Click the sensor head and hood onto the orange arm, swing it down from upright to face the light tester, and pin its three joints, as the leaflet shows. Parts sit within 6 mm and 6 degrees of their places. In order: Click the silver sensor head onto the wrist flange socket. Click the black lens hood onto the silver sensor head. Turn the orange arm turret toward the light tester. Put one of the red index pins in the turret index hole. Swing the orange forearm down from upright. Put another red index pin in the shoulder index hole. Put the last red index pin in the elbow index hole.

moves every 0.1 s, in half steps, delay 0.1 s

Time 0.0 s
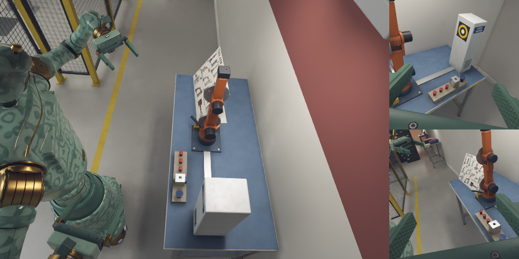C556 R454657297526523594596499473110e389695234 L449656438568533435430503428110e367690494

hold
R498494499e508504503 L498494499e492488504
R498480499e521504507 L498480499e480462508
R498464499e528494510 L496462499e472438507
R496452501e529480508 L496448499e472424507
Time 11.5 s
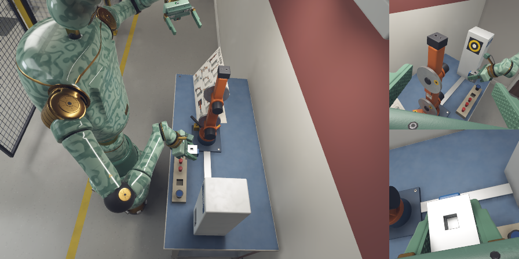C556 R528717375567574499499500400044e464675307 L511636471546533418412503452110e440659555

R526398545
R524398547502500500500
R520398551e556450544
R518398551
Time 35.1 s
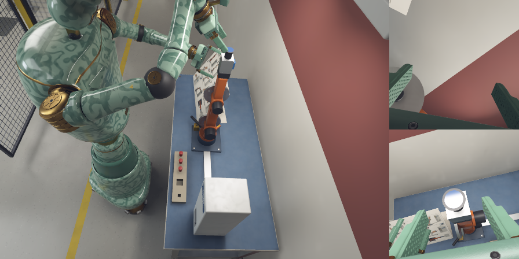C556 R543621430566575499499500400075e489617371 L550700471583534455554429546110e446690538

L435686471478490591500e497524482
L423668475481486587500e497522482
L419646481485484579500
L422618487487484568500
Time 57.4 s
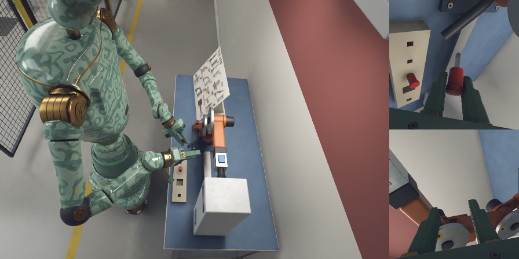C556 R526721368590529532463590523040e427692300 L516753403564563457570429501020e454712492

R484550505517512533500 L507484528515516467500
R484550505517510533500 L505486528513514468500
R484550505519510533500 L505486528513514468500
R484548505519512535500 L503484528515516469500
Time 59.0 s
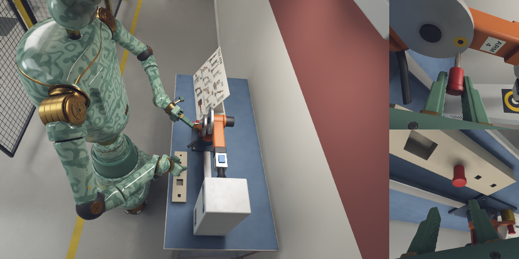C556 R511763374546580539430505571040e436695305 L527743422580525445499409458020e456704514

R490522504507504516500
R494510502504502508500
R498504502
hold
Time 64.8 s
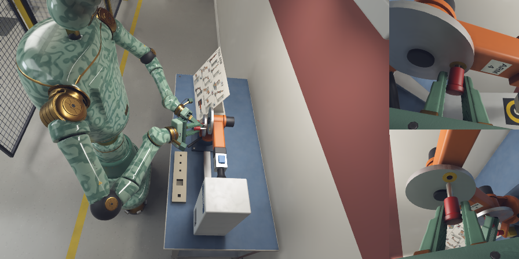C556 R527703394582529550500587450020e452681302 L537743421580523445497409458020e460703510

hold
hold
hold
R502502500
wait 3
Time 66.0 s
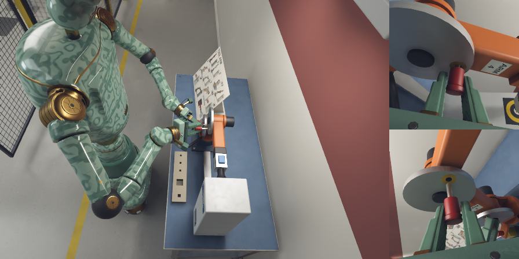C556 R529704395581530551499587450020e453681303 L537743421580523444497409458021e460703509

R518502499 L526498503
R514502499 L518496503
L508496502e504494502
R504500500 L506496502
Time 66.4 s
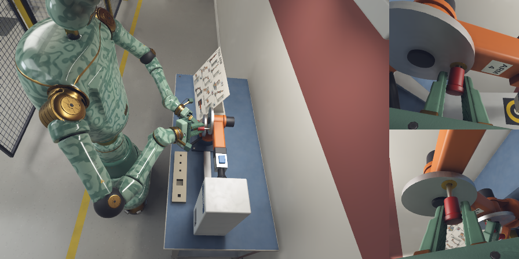C556 R532704395581530551499587450020e454681303 L537743421580523445497409458020e460703510

hold
L506498502
hold
hold
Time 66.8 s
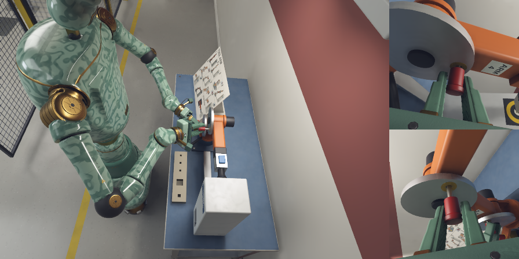C556 R532704395581530551499587450020e454681303 L537743421580523445497409458020e460703510

L504496502
L502496502
L506494504
L514494505
L520492505
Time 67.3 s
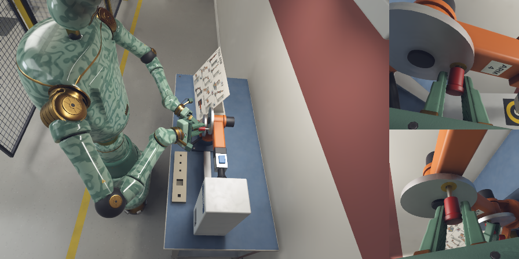C556 R532704395581530551499587450020e454681303 L537743421580523445497409458020e460703510

L524492505
L524492503
hold
hold
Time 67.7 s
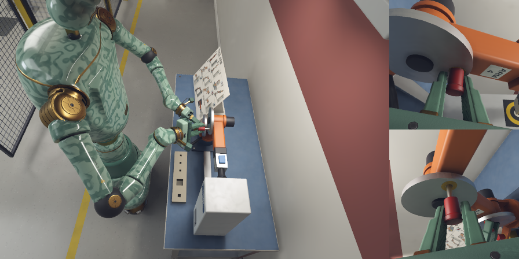C556 R532704395581530551499587450020e454681303 L538743421580524445498409458021e461702510

R512500500 L506496500
R522500501 L498498500
R526500501 L496500498
R524498499
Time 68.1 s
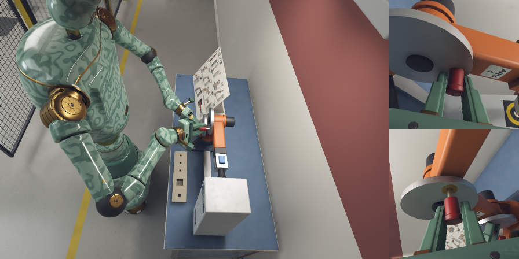C556 R535704395581530551499587450020e456680304 L538743421580523445497410457020e461703510

R526498497
R528496497
R526496497
hold
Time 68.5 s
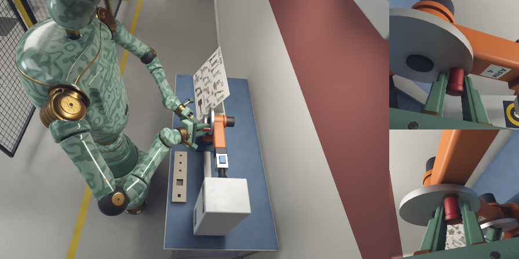C556 R538704395580531551499587450020e457679305 L538743421581523446497410458020e461703509

R502498498e502498500
R492500500e496500498
R490500502
hold
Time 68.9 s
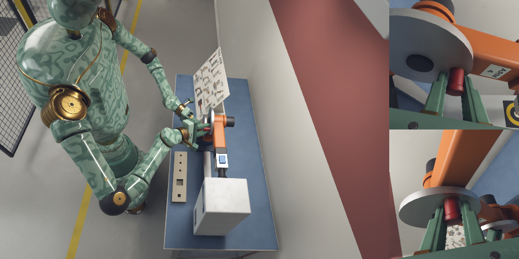C556 R537704395581530550499587450020e457679305 L538743421581523445497409458020e460703510

hold
hold
R496500500500500500530 L498500500500502500530
R498500500
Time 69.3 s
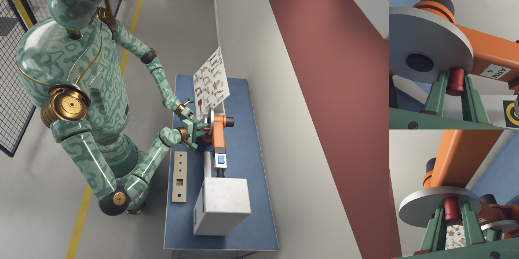C556 R537704395581530550499587450020e457680305 L538743421581523445497409458021e460703509

hold
R498498498 L498500504
R478490487 L483494513
R455484474 L465490527
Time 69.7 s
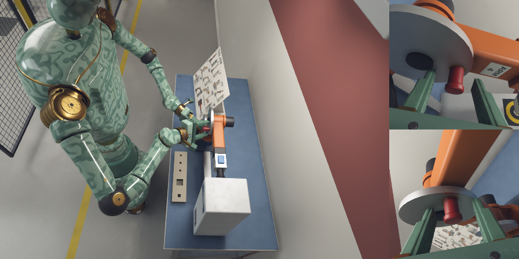C556 R535703394581530550499587450050e456679303 L537743422580523445496409458050e460703511

R440488458 L446484542
R436500445 L438478550
R441518434 L442476560
R447532426 L445476566e459470570
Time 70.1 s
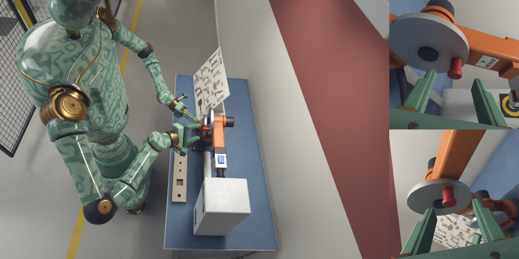C556 R524702385581530550499587450050e443674294 L526740430580523445497410457050e452700523

R457534434 L449476568e461466569
R468526453 L454478562e462466561
R483516475 L464482553498500500500
L477486537
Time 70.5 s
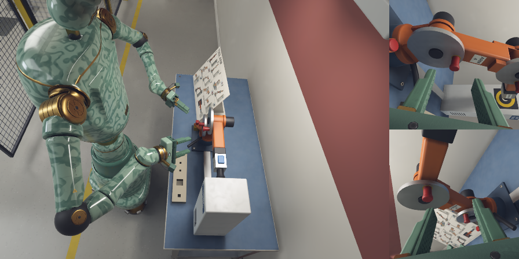C556 R516709373581530550499587450050e432670289 L516735444580523445497410457050e444693536

R500500498 L487494520
hold
L500498500
R500500500
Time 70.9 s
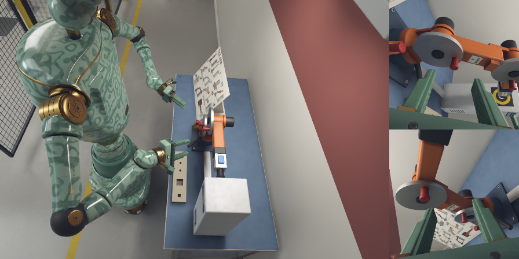C556 R516709372581530550499587450050e432670289 L514734448580523445497409458050e442692538

hold
hold
hold
hold
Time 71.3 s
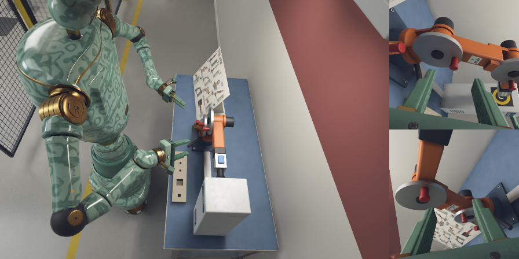C556 R516709372581530550499587450050e432670289 L514734448580523445497409458050e442692538

hold
hold
hold
hold
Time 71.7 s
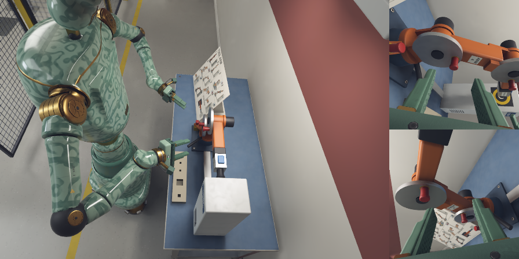C556 R516709372581530550499587450050e432670289 L514734448580523445497409458050e442692538

done
